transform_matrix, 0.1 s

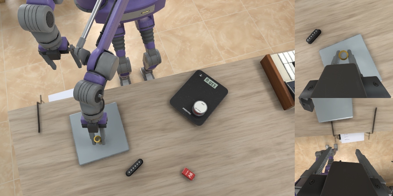R 349 -332 197, 0 0 -100, -22 -97 0, 80. L 620 -301 65, 40 -14 -90, -30 -95 2, 24. Camera 841 -186 900, -37 12 -92, 30 95 1
right matrix: 0.975 -0.223 -0.001 0.349 -0.223 -0.975 0.001 -0.332 -0.001 -0.001 -1.000 0.197; gripper: 0.080
left matrix: 0.866 -0.297 0.403 0.620 -0.261 -0.955 -0.142 -0.301 0.427 0.018 -0.904 0.065; gripper: 0.024

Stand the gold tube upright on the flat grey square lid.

left matrix: 0.866 -0.297 0.403 0.620 -0.261 -0.955 -0.143 -0.301 0.427 0.018 -0.904 0.059; gripper: 0.000
